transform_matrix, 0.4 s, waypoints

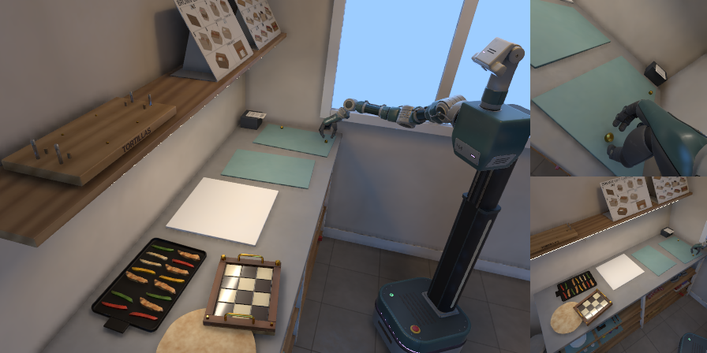R 316 -760 53, 0 1 -100, 90 -44 0, 32, tips 14 24 125, 24 70 126, 6 70 126, -10 40 66, -21 39 59. Base. Camera 1212 1042 1009, -24 -81 -53, -97 26 3
matrix: 0.444 0.896 0.003 0.316 0.896 -0.444 0.010 -0.760 0.010 -0.002 -1.000 0.053; gripper: 0.032; thumb: 0.014 0.024 0.125; index: 0.024 0.070 0.126; middle: 0.006 0.070 0.126; ring: -0.010 0.040 0.066; little: -0.021 0.039 0.059
base: 0.000 0.000 0.000

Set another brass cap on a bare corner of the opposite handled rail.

matrix: 0.444 0.896 0.004 0.320 0.896 -0.444 0.008 -0.765 0.009 0.000 -1.000 0.049; gripper: 0.031; thumb: 0.015 0.024 0.125; ring: -0.010 0.040 0.064
base: 0.000 0.000 -0.001
